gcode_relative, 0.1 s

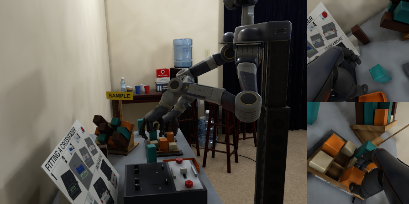R 445 83 909, 0 0 -100, 99 16 0, 34, tips 15 21 124, 24 70 125, 7 70 125, -10 43 56, -22 42 51. L 510 333 993, 0 0 -100, -94 -35 0, 52, tips 15 -13 124, 24 -80 125, 6 -80 125, -10 -40 66, -21 -39 59. Base. Camera 405 1406 1378, 9 -97 -21, -100 -8 -4

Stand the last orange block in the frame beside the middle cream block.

T1 G91 G1 X0.2 Y-0.5 Z0.3 A0.0 B0.0 C0.0 S37.9
T1 M100 (thumb) 0.1 -1.7 0.1
T1 M100 (index) 0.1 1.5 0.0
T1 M100 (middle) 0.0 1.5 0.1
T2 G91 G1 X3.9 Y-6.1 Z-9.3 A0.0 B0.0 C0.0 S52.7
